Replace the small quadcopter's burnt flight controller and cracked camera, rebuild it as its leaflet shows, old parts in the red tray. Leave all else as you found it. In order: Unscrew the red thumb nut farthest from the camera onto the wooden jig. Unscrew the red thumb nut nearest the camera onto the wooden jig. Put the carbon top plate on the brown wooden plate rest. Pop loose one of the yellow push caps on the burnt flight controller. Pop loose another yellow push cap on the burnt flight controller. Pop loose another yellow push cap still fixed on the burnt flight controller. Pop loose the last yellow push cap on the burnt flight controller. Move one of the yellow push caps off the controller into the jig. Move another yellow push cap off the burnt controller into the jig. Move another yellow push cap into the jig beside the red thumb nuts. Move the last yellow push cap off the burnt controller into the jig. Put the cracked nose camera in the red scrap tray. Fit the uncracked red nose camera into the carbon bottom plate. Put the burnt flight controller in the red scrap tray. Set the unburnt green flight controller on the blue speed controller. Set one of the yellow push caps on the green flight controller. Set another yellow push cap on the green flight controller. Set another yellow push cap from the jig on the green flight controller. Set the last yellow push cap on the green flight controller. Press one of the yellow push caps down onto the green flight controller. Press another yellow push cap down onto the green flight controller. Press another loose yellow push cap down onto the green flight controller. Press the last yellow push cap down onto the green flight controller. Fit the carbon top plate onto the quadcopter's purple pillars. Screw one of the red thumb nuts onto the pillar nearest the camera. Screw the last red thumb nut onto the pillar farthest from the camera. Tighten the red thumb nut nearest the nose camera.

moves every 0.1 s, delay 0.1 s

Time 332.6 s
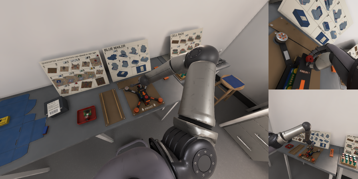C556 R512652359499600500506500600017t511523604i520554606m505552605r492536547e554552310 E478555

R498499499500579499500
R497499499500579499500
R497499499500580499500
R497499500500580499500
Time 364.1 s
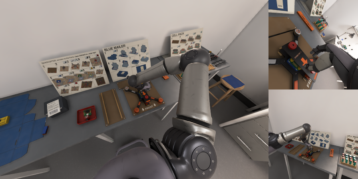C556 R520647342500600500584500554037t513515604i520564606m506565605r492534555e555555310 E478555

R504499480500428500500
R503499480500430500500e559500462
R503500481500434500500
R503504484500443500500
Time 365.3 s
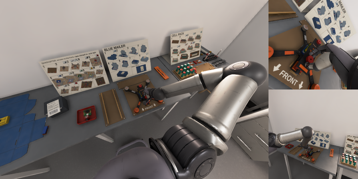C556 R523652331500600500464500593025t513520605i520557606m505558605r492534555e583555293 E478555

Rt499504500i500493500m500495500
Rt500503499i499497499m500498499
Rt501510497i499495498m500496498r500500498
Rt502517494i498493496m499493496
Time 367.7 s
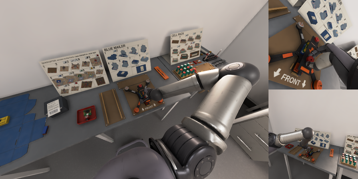C556 R523652332500600499487500599017t512523604i520551605m505554605r492536547e581558296 E478555

R499500499501578499500
R499500499501580499500
R499500498500580499500t504519494i499492497r500501499
R499499498500581499500
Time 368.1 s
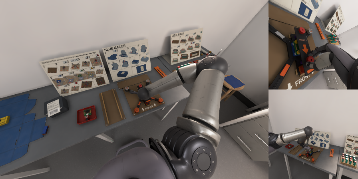C556 R524652333499600500562501578017t511523604i520551605m505554605r492536547e567560308 E478555

R498499497500579499500
R498499497500570499500e484517509
R497499497500559500500
R498499498500546500500
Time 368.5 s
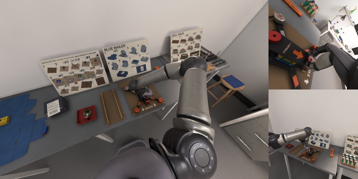C556 R524652332500600500600500505016t512524604i521551605m505555605r492536546e557565312 E478555

R498499498500537500500
R498499498500536500500
R498500498500539500500t504517495i498490497m499489496
R498500498500544500500
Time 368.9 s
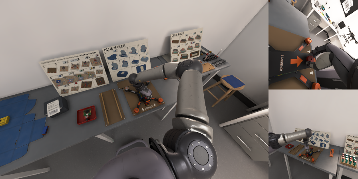C556 R523652332500600500592500460017t512524604i521552605m506555606r492536546e555568313 E478555

R498500498500546500500
R498500498501547500500
R498500499501546501500
R498500499501541501500
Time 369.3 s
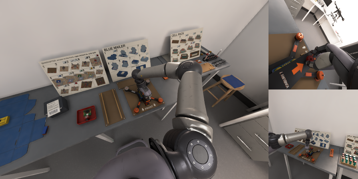C556 R523652332501600500563499422017t514524604i521552606m505555606r492536546e557571313 E478555

R498500499500534501500
R498500499500522500500
hold
R498499499501505500500
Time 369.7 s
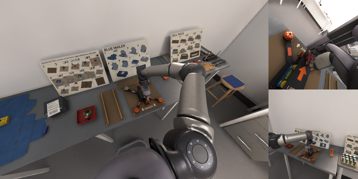C556 R523652332500600499529499404016t513524604i522552606m505554605r492536546e561572312 E478555

Ri496489496
hold
hold
R498500499500507501500
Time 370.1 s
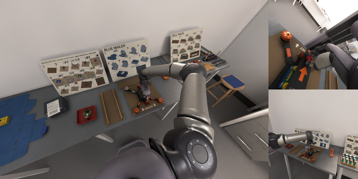C556 R523652332501600500524500403016t513524604i521552606m505554605r492536546e561572311 E478555

R498500499500515501500
R498500500501522501500
R498500500501523500500
R498499500501518500500
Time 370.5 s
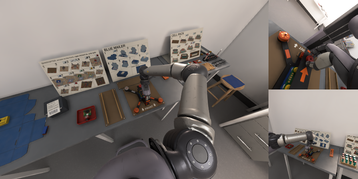C556 R523652331500600499512499401016t513524604i521552606m505554605r492536546e563573311 E478555

hold
hold
hold
hold
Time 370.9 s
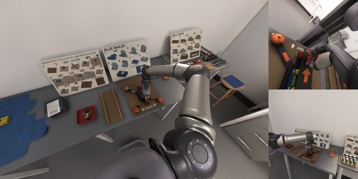C556 R523652332501600499497499400016t512524604i521552606m505554605r492536546e565573310 E478555

R499499499500500500500
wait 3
Rt505515496i497490497m500492497
Rt502507499i499496499m500497499
Rt500499500i500501500m500501500
Rt500499500i500502500m500502500
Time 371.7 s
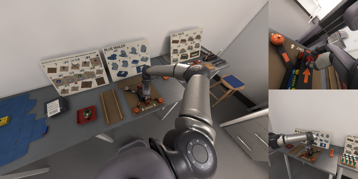C556 R524652331501600499496499400018t512523605i521552606m504555606r492536546e565573310 E478555

Rt500498500i500503500m500503500
Rt500497500i500504500m500504500
Rt500490500i500512499m500509500r500499503
Rt501493500i499511499m501507500r500497505
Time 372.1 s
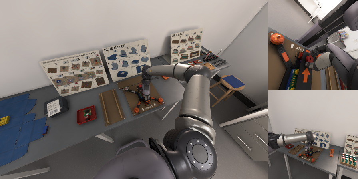C556 R524652332501600499496499400026t512520605i521557606m504559606r492536546e565573310 E478555

Ri499506500r500498506
Ri499501500r500499505
Rr500500504
R499492499501500500500i500499500
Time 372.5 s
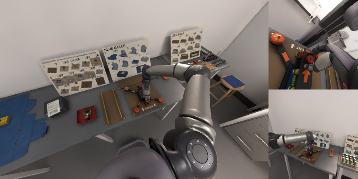C556 R524652332500600499496499400039t513514605i520565605m505565606r492534553e566573310 E478555

R498483500
R500469501501498501500
R503458502500495501500t500498500i500502500m500502500
R513454507500486500500t500490500i500511500m500511500
